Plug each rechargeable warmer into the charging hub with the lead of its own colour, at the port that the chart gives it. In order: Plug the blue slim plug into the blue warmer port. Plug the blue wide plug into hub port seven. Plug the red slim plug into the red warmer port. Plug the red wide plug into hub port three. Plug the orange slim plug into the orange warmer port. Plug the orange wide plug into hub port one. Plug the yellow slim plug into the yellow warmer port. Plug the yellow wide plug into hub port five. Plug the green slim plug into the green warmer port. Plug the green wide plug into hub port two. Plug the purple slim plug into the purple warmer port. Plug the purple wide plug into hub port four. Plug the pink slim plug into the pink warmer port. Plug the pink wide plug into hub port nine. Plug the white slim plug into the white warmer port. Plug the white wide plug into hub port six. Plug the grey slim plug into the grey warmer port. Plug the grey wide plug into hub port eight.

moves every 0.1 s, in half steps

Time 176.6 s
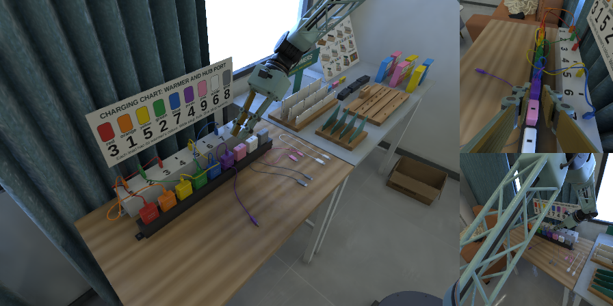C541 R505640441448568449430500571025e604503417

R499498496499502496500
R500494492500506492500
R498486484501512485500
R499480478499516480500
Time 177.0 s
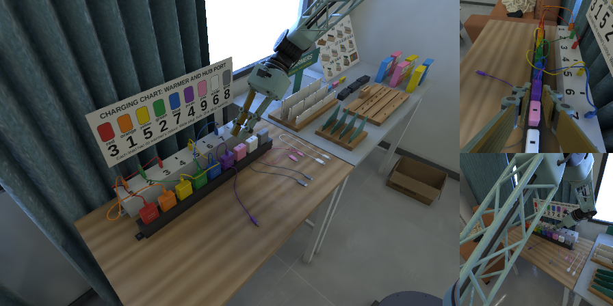C541 R505639439449571451433504574025e604500414

R497476470498520474500
R498472467499522469500
R498472466499524469500
R498470466499524469500
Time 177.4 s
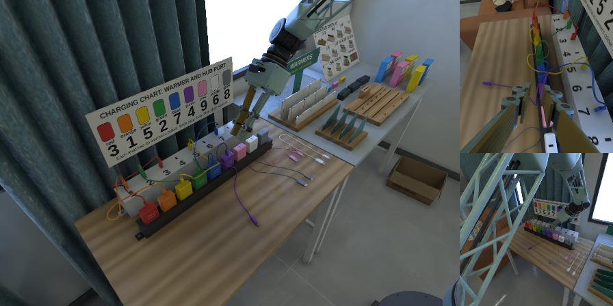C541 R504634433456579457448517584025e603491404

R496474466498524467500
R496474466498524467521
R498478466498524467500
R499484463498522467500
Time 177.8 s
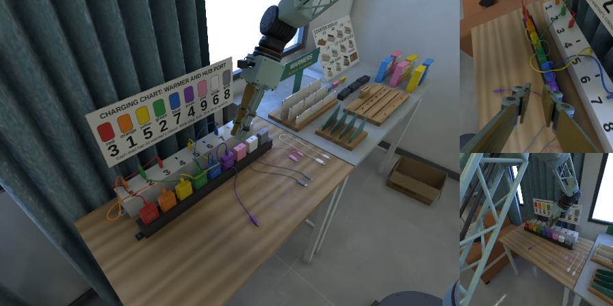C541 R504629426467587463469527591025e602484394

R502496458498522467500
R504504456496524468500
R507510453497524470500
R507514453497524470500
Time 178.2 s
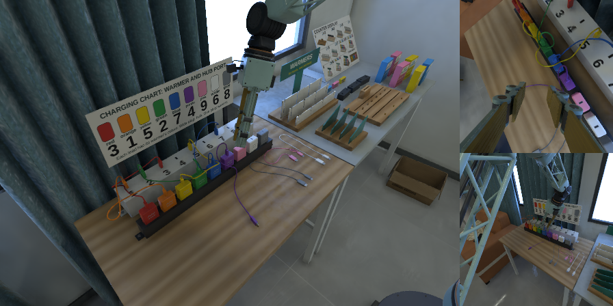C541 R505629418480592466492533594046e597483386

R507516451496522468500
R506516455498522467500
R506516455498524467500
R507514453496524468500
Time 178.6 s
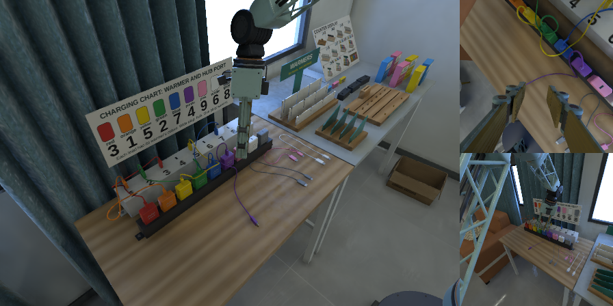C541 R506632408495594467516533593046e591485381

R507516453496524468500
R507516453497522470500
R507516453497524470500
R508516457496524468500
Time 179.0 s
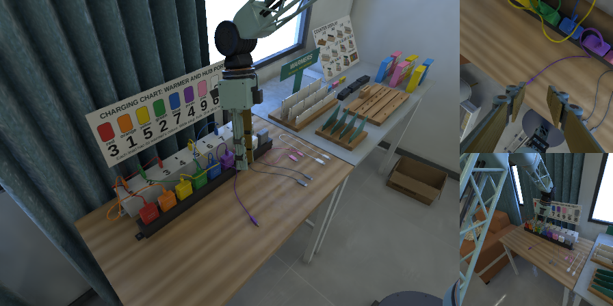C541 R508635398509593465539529588046e584489377

R506518455496524468500
R506518455494524468500
R508518455495524470500
R508522457495524470500
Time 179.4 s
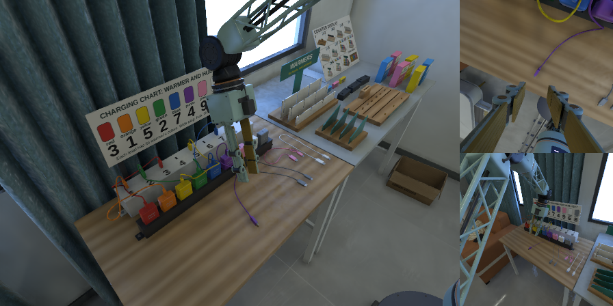C541 R509638389522589461559519578046e576496376

R507528459495524470500
R506538464496524468500
R503548468496524468500
R502558473495524470500
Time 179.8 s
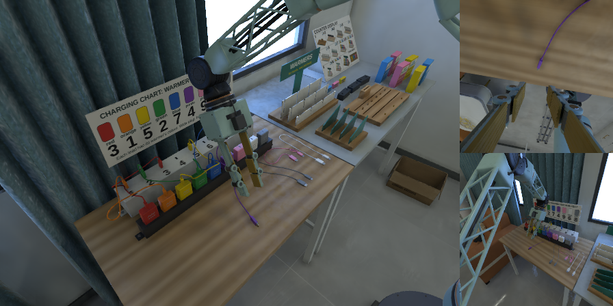C541 R511645382534583455575505566046e567506376

R501558479495522472500
R502552483496518476500
R501538487496514484500
R501524494498510490500
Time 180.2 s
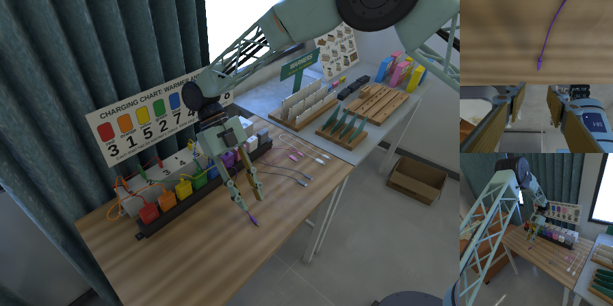C541 R511655378541576449582494557046e560520379

R501512498
hold
hold
hold
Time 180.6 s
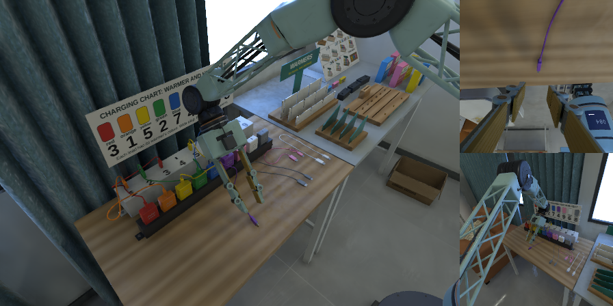C541 R511657378541574447584492554046e559522380

R500512500500500500475
R502528501
R503554503499500502500
R505568505
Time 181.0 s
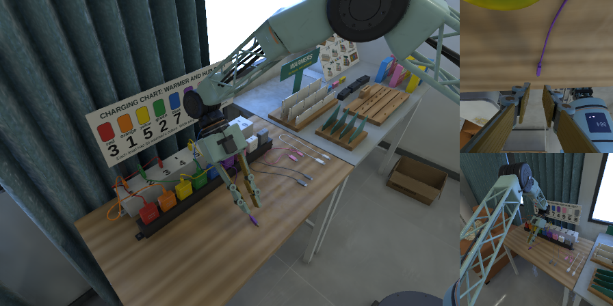C541 R511663378541574447584492554021e558525381

R505566505
R503552503500500502500
R500530502
R500516500
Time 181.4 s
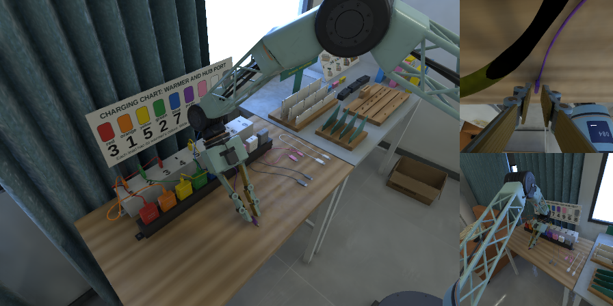C541 R512674379541574446584493554021e555532384

hold
hold
hold
hold
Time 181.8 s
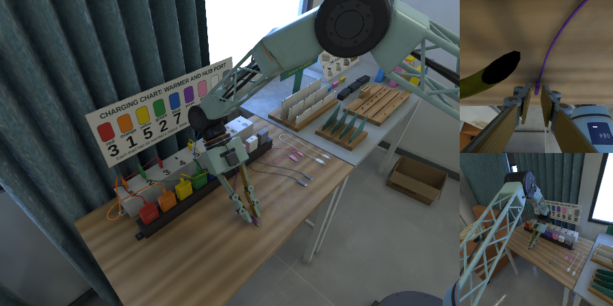C541 R512674379540574447584494554021e555532384

hold
R500500500500500500479
hold
hold
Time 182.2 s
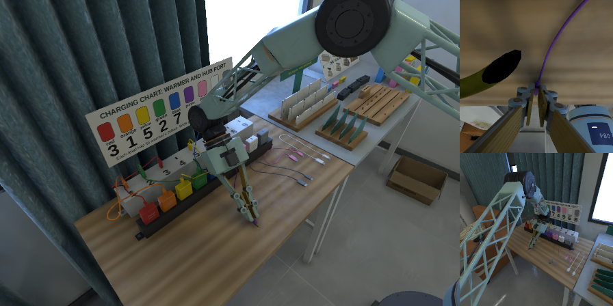C541 R512674379540574447584494554008e555532384

hold
hold
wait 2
R500504500
R500506500
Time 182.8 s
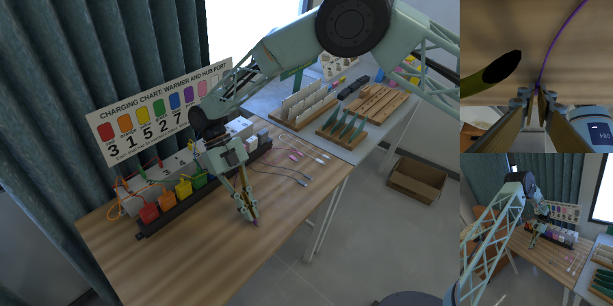C541 R512674379540574447584494554008e555532384

R500510500
R500514500
hold
hold
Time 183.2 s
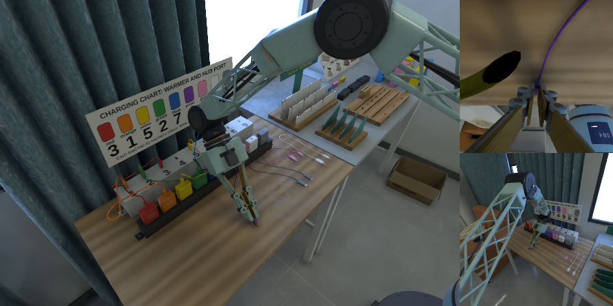C541 R512675379540574446584494554008e555533384

R500504500506498501500
R500494498513496501500
R498474499521494501500
R492454500529492499500
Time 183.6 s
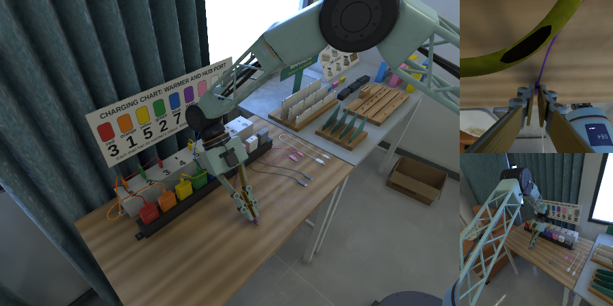C541 R512671379541579454583489555008e556528380

R484440502535488500500
R480440503541486500500
R477442506542486502500
R473444507542486504500
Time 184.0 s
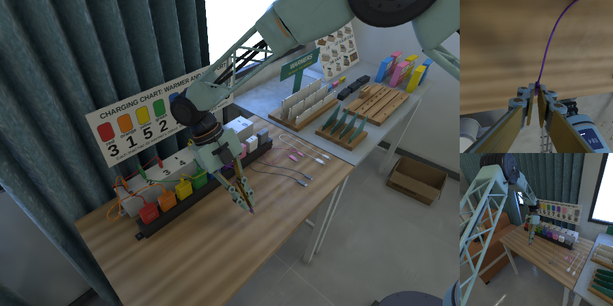C541 R508660380542588479579476557008e558513366

R471444507543488506500
R471442507543488508500
R471442509544488510500
R470442511542488511500
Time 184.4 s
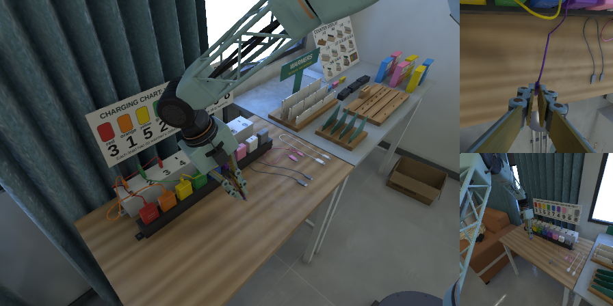C541 R502648381537593508577465554008e562501351

R470440511542488512500
R470438511541488515500
R470436511539488517500
R468436514538488520500
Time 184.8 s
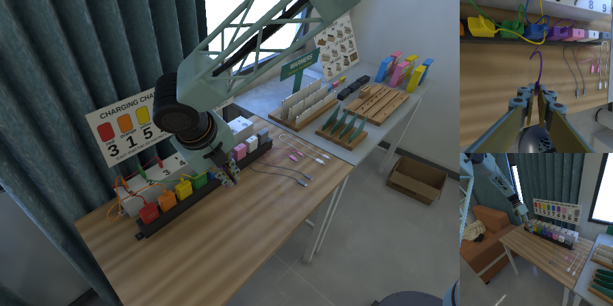C541 R496636384525591534577460550008e567491339

R467438516536486522500
R464440521537486524500
R459446526535486525500
R454454532533486527500
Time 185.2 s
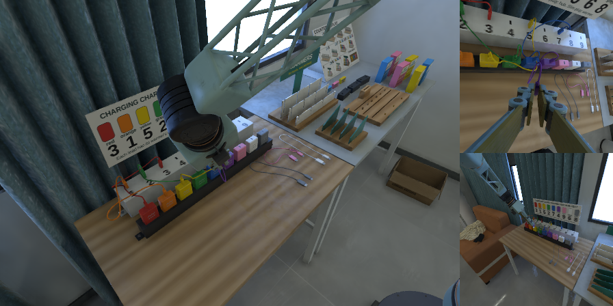C541 R489626388509584553579461548008e574482330

R450462539530484530500
R445468546526482533500
R440470551523482536500
R437470554517480537500
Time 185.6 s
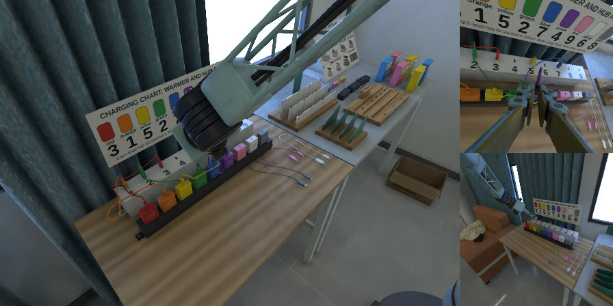C541 R478619397487573567581469550008e577479329

R436478559511480536500
R437490563507478535500
R439510562502478533500
R443528563496478528500
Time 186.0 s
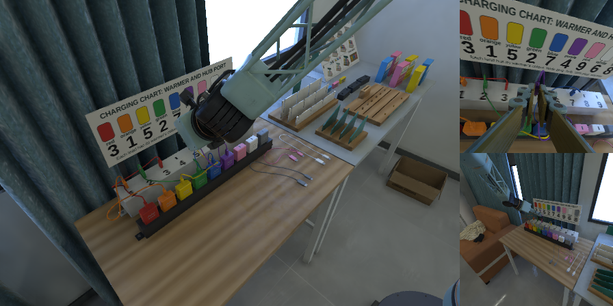C541 R464617410461564566579486560008e579479336

R445548563491480523500
R445566563488482519500
R453580552489484513500
R463590544490488509500
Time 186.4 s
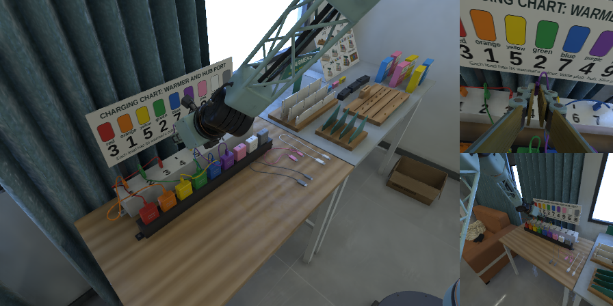C541 R454632422449564557573498568008e573487349

R475588531493492504500
R482582521496496499500
R491566513498498499500
R495548505498500499500
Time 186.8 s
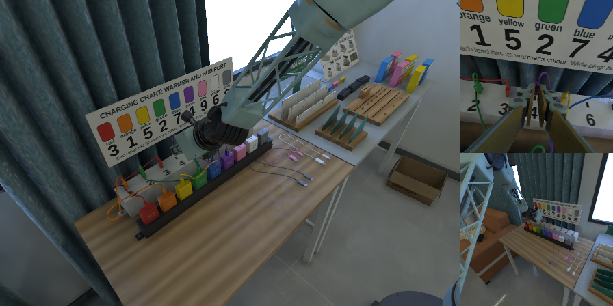C541 R450646425447566554572500570008e566498356

R499528502
R498516500500500498500
hold
hold
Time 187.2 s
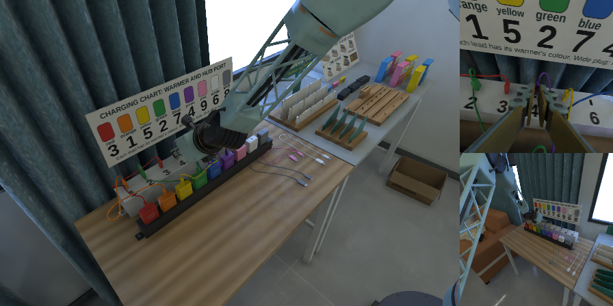C541 R450650426448567553572500570008e564501357

hold
R500504500
R500510500
R500514500
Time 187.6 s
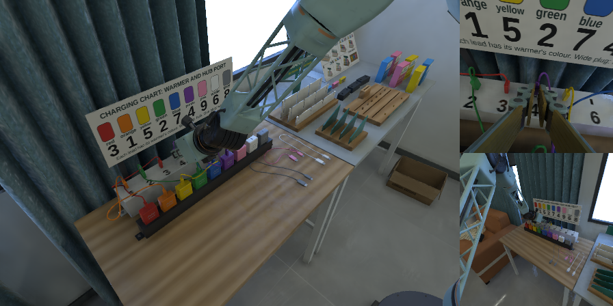C541 R450651426448567553572500570008e563501357

R500516500
R500514498
R500516498
hold
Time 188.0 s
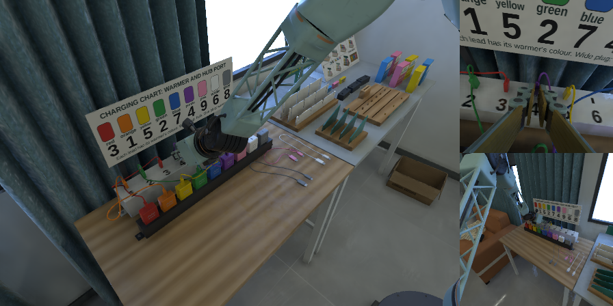C541 R450652426447566554572500570008e562503357

hold
hold
R500514500
R500518500
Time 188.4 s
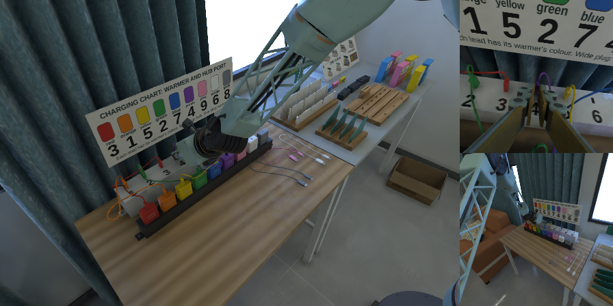C541 R450652426448566554572500570008e562503357

R500524500
R498528500
R500524500
R500526500
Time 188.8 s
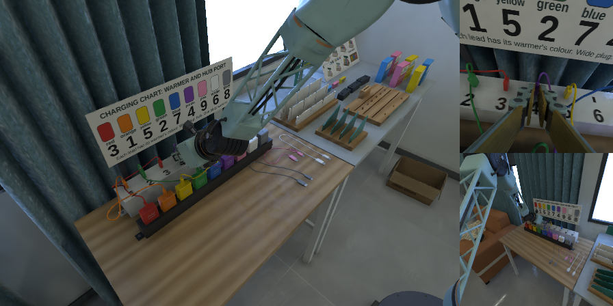C541 R450653425447565555572500570008e561504357

R500528500
hold
hold
R500524500
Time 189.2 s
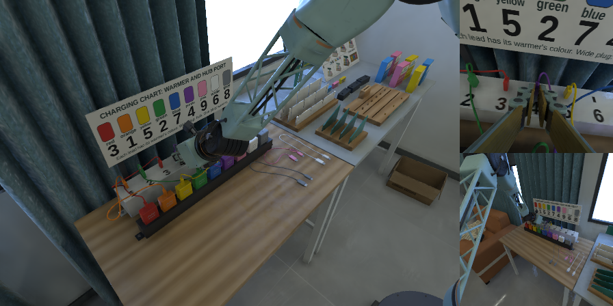C541 R450653425447564555572500570008e561504357

R500520500
R500514500
R500510500
R500506500
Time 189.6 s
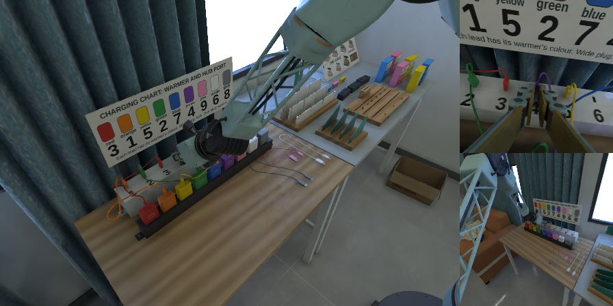C541 R450653426447565554572500570008e562504357

R500502500497498497513
hold
hold
hold
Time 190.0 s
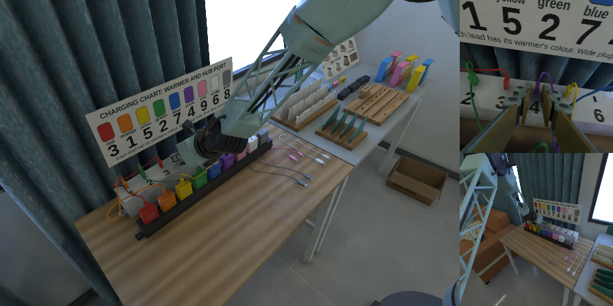C541 R450654425448566553571500570021e562503358

R500498500
R505492495
R512484489
R523468476
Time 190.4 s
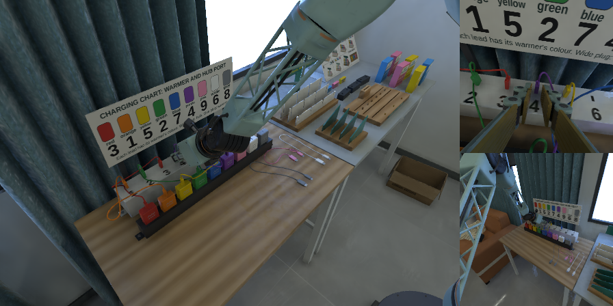C541 R452651424447566553571500570021e563502357

R533460465
R533460467
R525470475
R512486489
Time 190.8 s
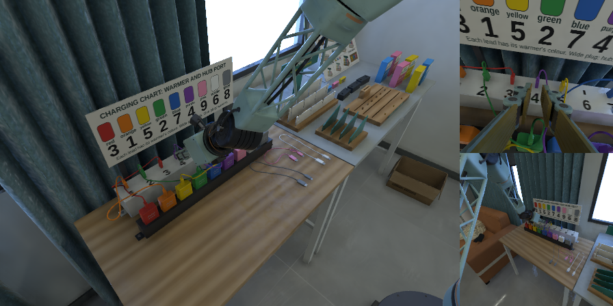C541 R458644418447566553571500571021e569493352

hold
R500502502
hold
R500498500
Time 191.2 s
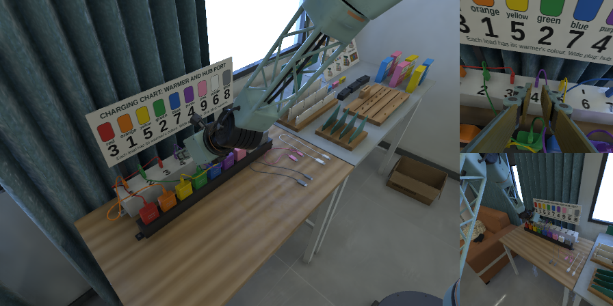C541 R458644418447566553571500570021e569493352

R502492500
R508482500502502500500
R523468501507504496500
R535456502515504492500
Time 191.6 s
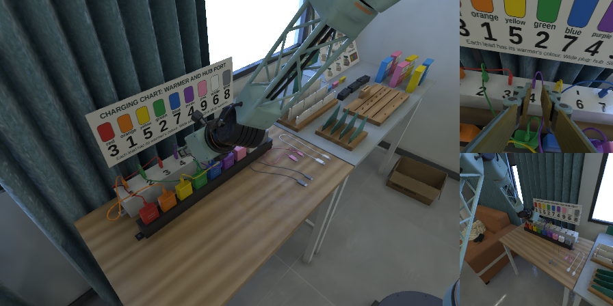C541 R461639418449565556572497569021e571490351

R554448503521508485500
R569450506523512478500
R578450506526514473500
R580452507525516469500
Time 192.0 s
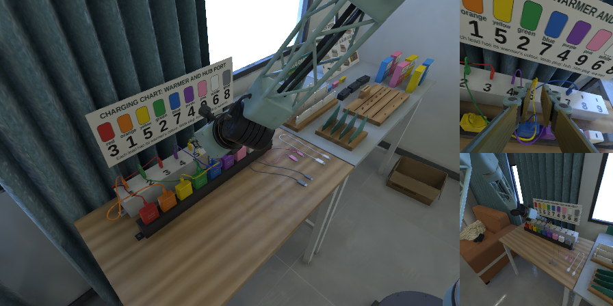C541 R474629419461562568574476563021e576483344

R578452508523518466500
R579454510518522463500
R577460510511524462500
R573466513508524463500
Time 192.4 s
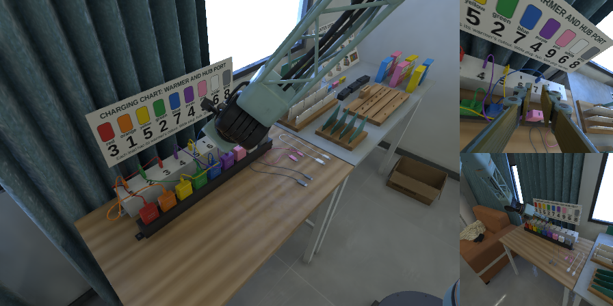C541 R488620421481561577572456553021e579479339

R573482521503526462500
R571498528499526463500
R568514535493526465500
R567520539490526465500
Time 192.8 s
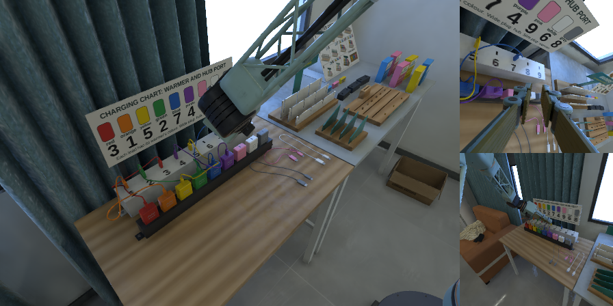C541 R504619427510563577566438542021e577481341

R565526540486526468500
R563528540482526469525
R564524542479524472500
R561524541477524475500
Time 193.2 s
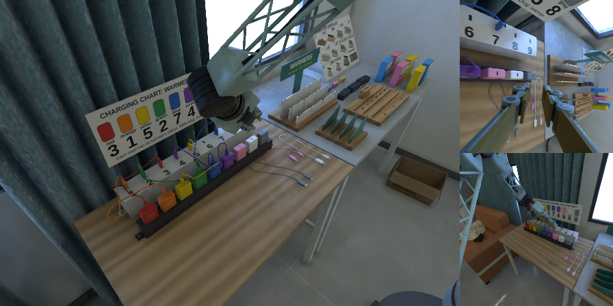C541 R517624435535568564560431541031e573488351

R561524541474524477500
R559524541471522480500
R559522541470522485500
R557520540470520487500
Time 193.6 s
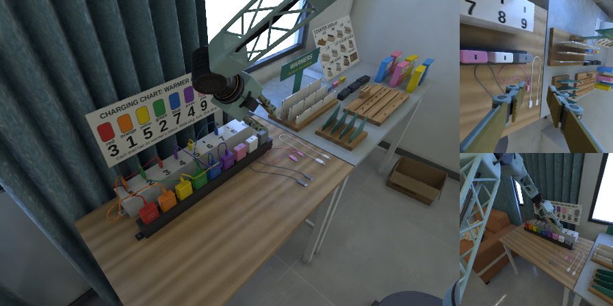C541 R529628443552574543558433546046e572496366

R555520540467520490500
R557520540465518492500
R557520540466518494500
R554520536464518496500
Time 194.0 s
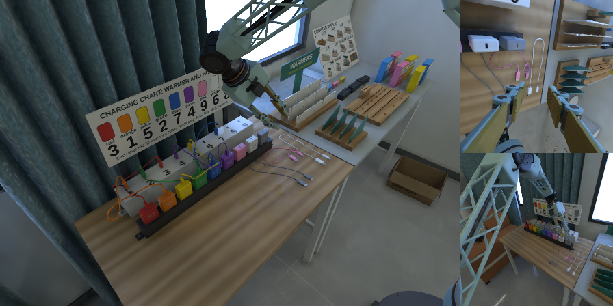C541 R540632451560578517561442554046e574502382

R552524537463516499500
R550526537463516501500
R542536537464514505500
R534548537463512507500
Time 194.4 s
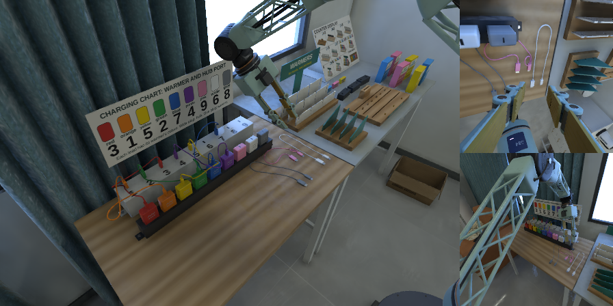C541 R548637458559580493566456560046e579511400

R527562537463510507500
R519570537461510509500
R517574535462510513500
R516574533464510515500
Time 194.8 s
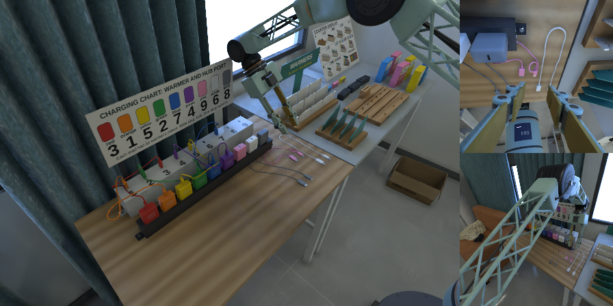C541 R553652466552578465573481565046e582529419

R515568529469508516500
R512560526473506515500
R511542518480504511500
R505528511490504509500
